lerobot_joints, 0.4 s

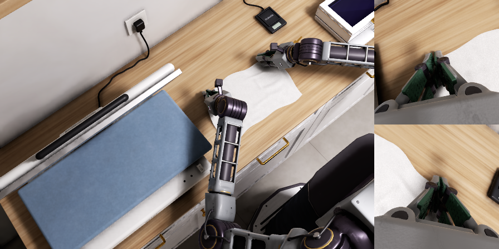R joints 35 44 -53 100 -144 52 28, 662 -173 30, 61 24 -76, 37 -93 0, 1. L joints 33 27 -50 97 -164 66 41, 669 92 30, 64 -10 -76, -17 -99 -1, 5. Torso joints 422. Camera 164 512 1377, 32 -20 -93, -61 -79 -4
{"right_j1.pos": 35.5, "right_j2.pos": 44.4, "right_j3.pos": -53.4, "right_j4.pos": 100.1, "right_j5.pos": -144.1, "right_j6.pos": 52.3, "right_j7.pos": 27.8, "right_grip.pos": 1, "left_j1.pos": 32.9, "left_j2.pos": 27.2, "left_j3.pos": -50.0, "left_j4.pos": 96.6, "left_j5.pos": -164.0, "left_j6.pos": 66.5, "left_j7.pos": 41.3, "left_grip.pos": 5, "t1.pos": 421.9}

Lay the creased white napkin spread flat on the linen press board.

{"right_j1.pos": 35.6, "right_j2.pos": 45.3, "right_j3.pos": -52.9, "right_j4.pos": 102.3, "right_j5.pos": -143.4, "right_j6.pos": 54.0, "right_j7.pos": 28.4, "right_grip.pos": 0, "left_j1.pos": 33.0, "left_j2.pos": 27.8, "left_j3.pos": -49.7, "left_j4.pos": 98.6, "left_j5.pos": -163.0, "left_j6.pos": 68.4, "left_j7.pos": 41.5, "left_grip.pos": 6, "t1.pos": 421.5}
